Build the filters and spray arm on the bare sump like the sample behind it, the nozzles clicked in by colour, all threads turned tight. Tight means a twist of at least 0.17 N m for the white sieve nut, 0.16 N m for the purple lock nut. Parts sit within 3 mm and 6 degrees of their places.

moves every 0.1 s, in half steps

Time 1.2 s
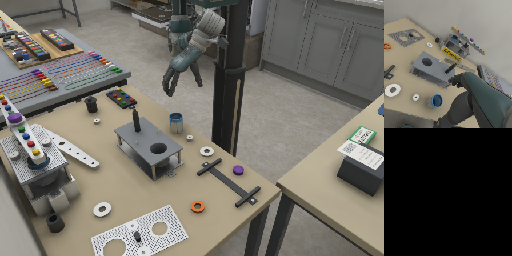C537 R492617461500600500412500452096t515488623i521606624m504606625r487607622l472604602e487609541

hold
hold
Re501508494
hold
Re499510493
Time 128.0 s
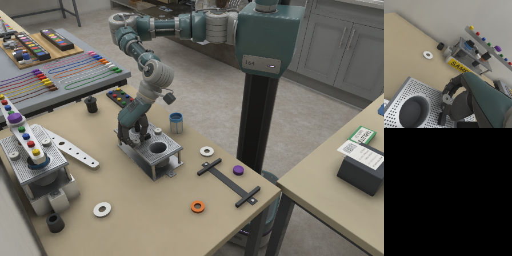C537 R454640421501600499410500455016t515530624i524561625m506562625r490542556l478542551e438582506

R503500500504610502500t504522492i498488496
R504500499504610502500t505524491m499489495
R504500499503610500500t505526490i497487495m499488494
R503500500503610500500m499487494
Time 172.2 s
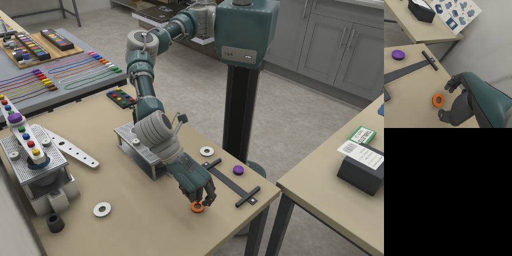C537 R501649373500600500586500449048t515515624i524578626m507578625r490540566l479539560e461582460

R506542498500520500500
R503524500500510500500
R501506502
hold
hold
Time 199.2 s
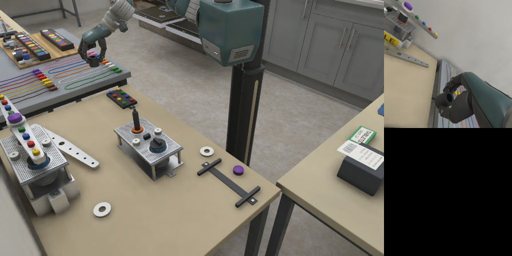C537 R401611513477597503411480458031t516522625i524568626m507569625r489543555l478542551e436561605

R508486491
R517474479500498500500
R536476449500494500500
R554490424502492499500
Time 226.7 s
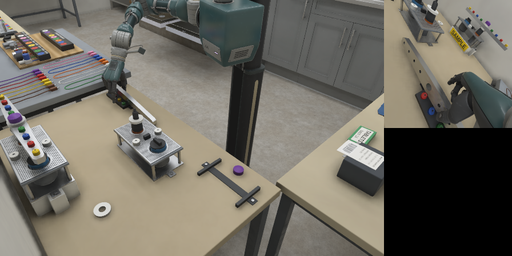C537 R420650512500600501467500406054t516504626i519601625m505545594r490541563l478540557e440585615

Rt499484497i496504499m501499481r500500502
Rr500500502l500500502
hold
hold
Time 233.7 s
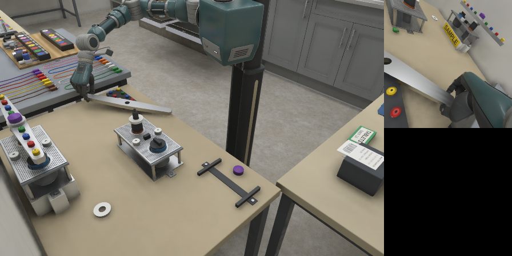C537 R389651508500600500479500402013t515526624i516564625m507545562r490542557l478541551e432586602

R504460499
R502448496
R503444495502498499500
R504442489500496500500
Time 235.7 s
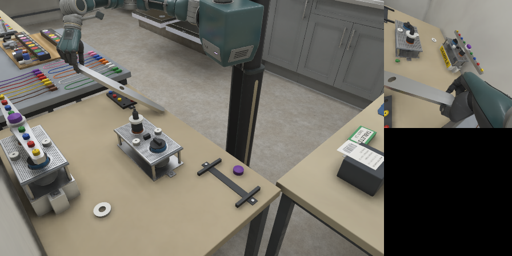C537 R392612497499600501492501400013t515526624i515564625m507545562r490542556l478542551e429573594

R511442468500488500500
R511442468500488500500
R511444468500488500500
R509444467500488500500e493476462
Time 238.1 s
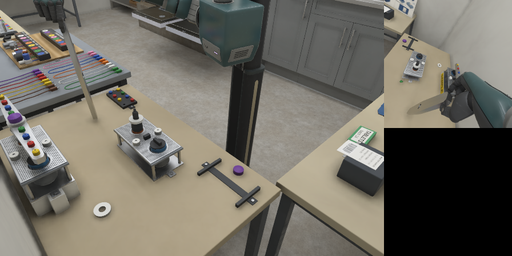C537 R397568476500600500529500404013t516526624i515564625m507545562r490542556l478542551e427553560

hold
hold
hold
Rt500514496
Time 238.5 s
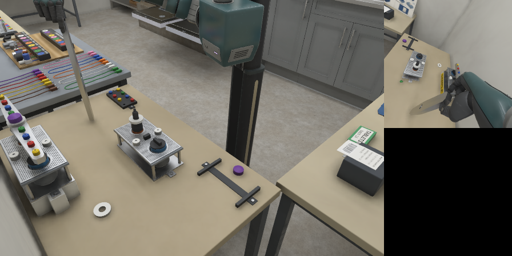C537 R397568476500600500529500404013t517526624i515564625m507545562r490543556l478542551e427553560

R506500498
hold
R504498499
hold
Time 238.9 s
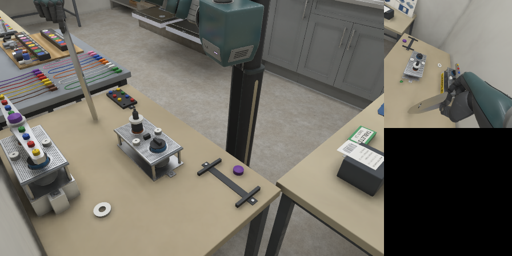C537 R397568476500600500529500404013t516527624i515564625m507545562r490543556l478542551e427553560

hold
R503498500500506500500
R503498500500514500500
R501498504501520502500
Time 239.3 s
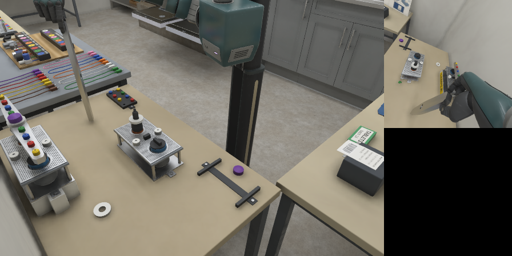C537 R397568476500600500523500403013t516527624i515564625m507545562r490543556l478542551e427553561

R499498508501522502500
R498498514500524500500
R497500518500526500500
R492500525500530500500
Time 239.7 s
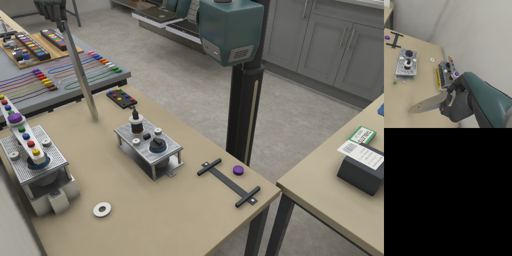C537 R396568479500600501506501400013t516527624i515564625m507545562r490543556l478542551e427553567

R488500530500534500500e507490541
R486498534500536500500e509490544
R486498537501538502500
R489498534501534502500
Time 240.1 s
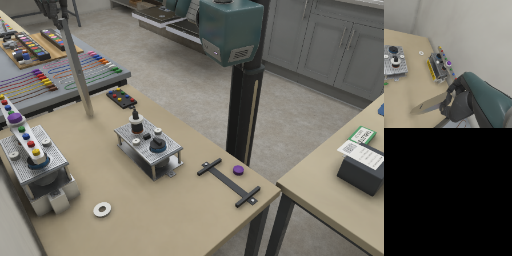C537 R392568486500600501479501402013t516527624i515564625m507545562r490543556l478542551e429551576

R490498529500526500500
R492498525500522500500
R490498523500522500500
R493498523501522502500
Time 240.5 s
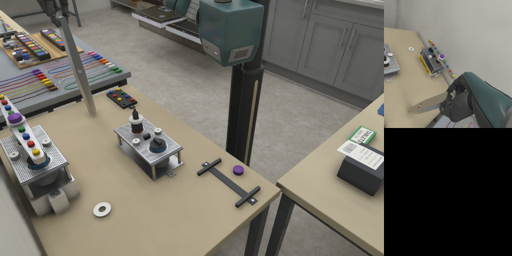C537 R389568492500600500463500407013t516527624i515564625m507545562r490543556l478542551e430550582

R492500525501522502500
R492500525500524500500
R492498525500524500500
R492498525501522502500
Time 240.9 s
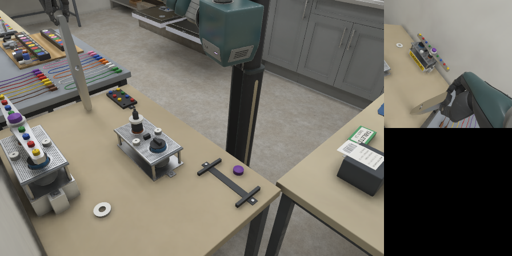C537 R387569497500600501448500414013t516527624i515564625m507545562r490543556l478542551e432550587

R492498525501522502500t500514496e509494518
R493500523500522500500e509494518
R492498525500524500500
R489498532500530500500
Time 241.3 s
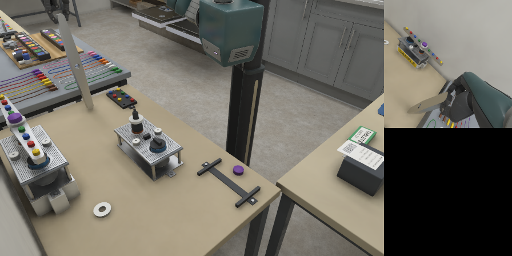C537 R384569503500600501434500425013t515527624i515564625m507545562r490543556l478542551e434549590

R486498537500536500500
R487498538500538500500
R488498533501536502500
R490498526503532500500
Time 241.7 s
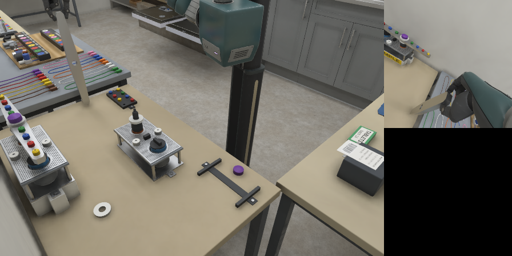C537 R381569510500600500417500444013t515527624i515564625m507545562r490543556l478542551e435548594

R493498521503528500500
R496500514500524500500e505490503
R497498510500522500500
R501496504500520500500
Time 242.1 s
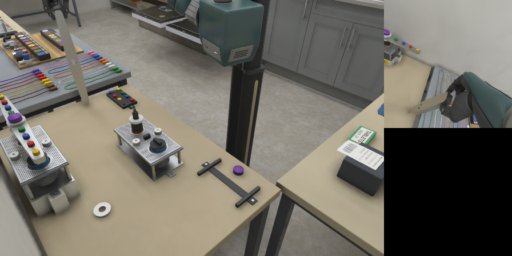C537 R379569513501600500408501460013t515527624i515564625m507545562r490543556l478542551e436546595

R504498502501516502500
R504502499501510502500
R504504499
R503506500
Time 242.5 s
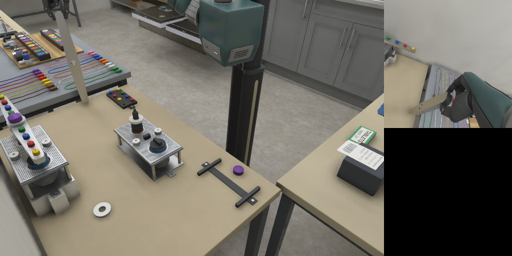C537 R380570513500600501406500466013t515527624i515564625m507545562r490543556l478542551e436546594

R503504500
hold
R503502498
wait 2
R507504489
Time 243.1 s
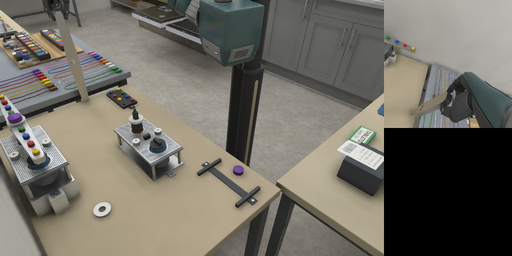C537 R379570514500600501406500465013t515527624i515564625m507545562r490543556l478542551e436546594

R511506481
R513508474
R511508476
R511508476
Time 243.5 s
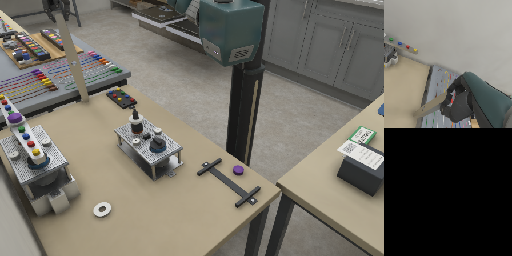C537 R381571509500600501406500465013t515527624i515564625m507545562r490543556l478542551e436545591

R511506476
R511506476
R513506474
R513506474
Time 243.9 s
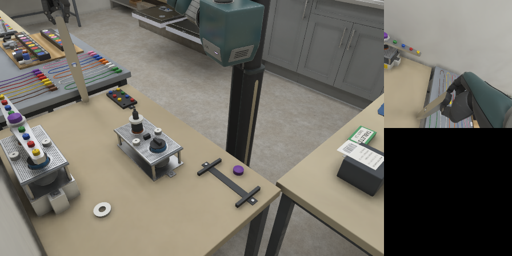C537 R383571504500600501406500465013t515527624i515564625m507545562r490543556l478542551e435544588

R511506476
R511504476e500492484
R513504474
R513504472
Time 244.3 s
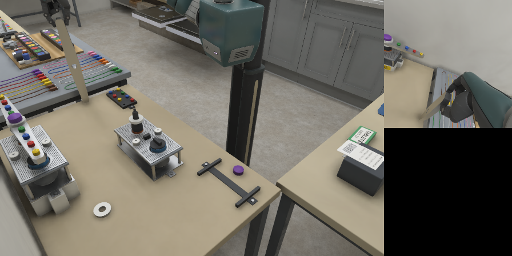C537 R385572499500600501406500465013t515527624i515564625m507545562r490543556l478542551e435543584

R515504468
R518506458
R523506449
R524508443
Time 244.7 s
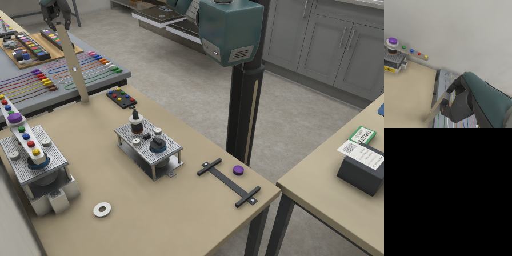C537 R387573492500600501406501465013t515527624i515564625m507545562r490543556l478542551e434542578

R525508442e496492457
R524512443e498492456
R525512444e498496456
R523516446e497500454
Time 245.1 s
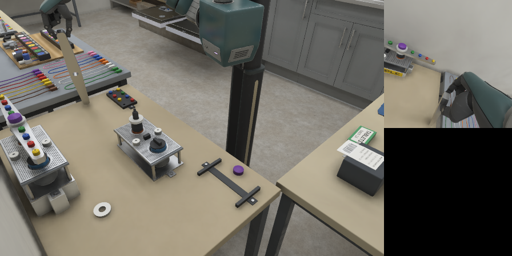C537 R392576479500600501406501465013t515527624i515565625m507545562r490543556l478542551e433540568

R522518444e497502454
R522522444e497506454
R523522446e499506454
R523524449e501506456
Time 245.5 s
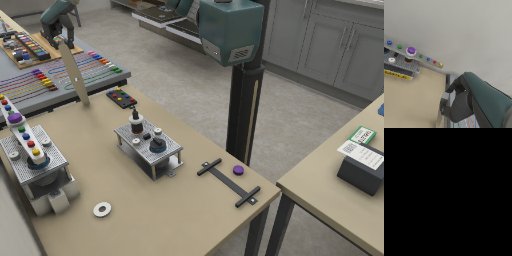C537 R396580468500600501406501465013t515527624i515565625m507545562r490543556l478542551e433541559

R521526450e501508456
R519526454
R517524461
R511516476
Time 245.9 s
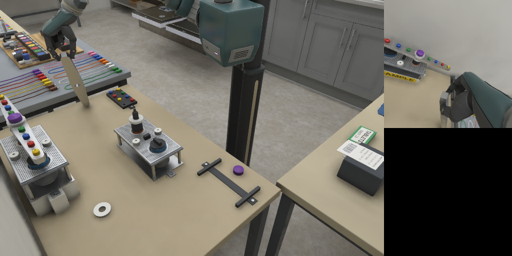C537 R400586458500600501406501465013t515527624i515564625m507545562r490543556l478542551e433542550

hold
hold
hold
R504498499
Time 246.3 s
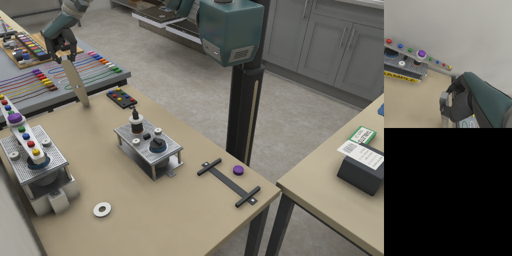C537 R400587457500600501406501465013t515527624i515565625m507545562r490543556l478542551e433542549

hold
Rt502514497
hold
R504496499
hold
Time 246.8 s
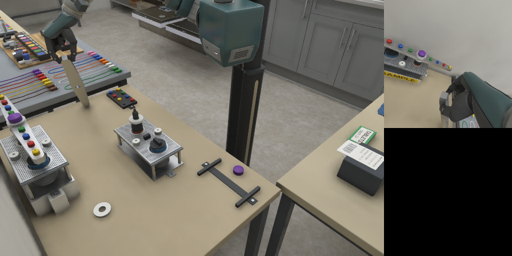C537 R400586457500600501406501465013t516527624i515564625m507545562r490543556l478542551e433542549

hold
hold
R509512483
R514524466
R519536454
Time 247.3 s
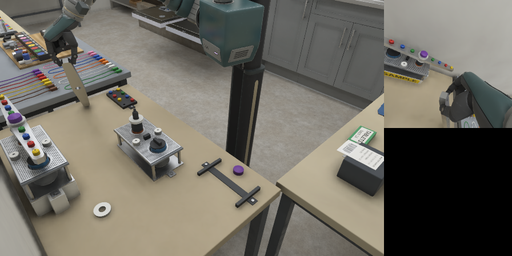C537 R402589454500600501406501465013t516527624i515564625m507545562r490543556l478542551e433543546

R520538451
R521542453e507516454
R521542453
R521546455
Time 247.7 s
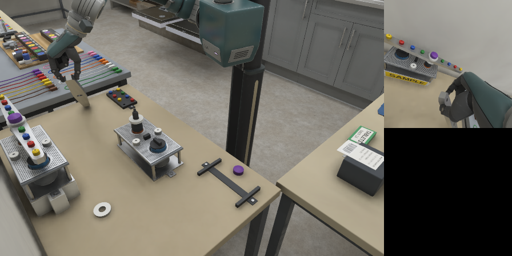C537 R405597444500600501406501465013t516527624i515564625m507545562r490543556l478542551e435547536

R519548457
R516550459
R517550461
R519552462
